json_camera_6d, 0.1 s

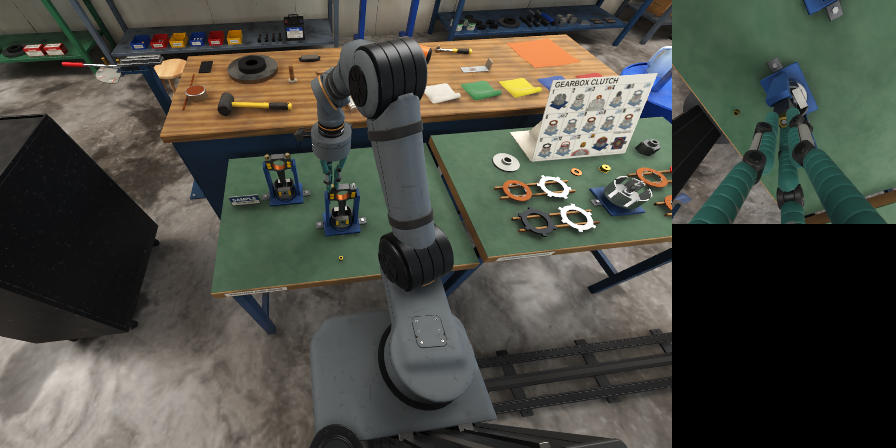R -13 -122 838, -1 55 83, -39 -77 51, 12. Camera 856, 0 -55 -83
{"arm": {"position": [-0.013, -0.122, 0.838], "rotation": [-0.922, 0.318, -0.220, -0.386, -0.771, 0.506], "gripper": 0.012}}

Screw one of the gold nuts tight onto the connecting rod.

{"arm": {"position": [-0.013, -0.122, 0.838], "rotation": [-0.997, -0.062, 0.041, 0.075, -0.833, 0.548], "gripper": 0.000}}
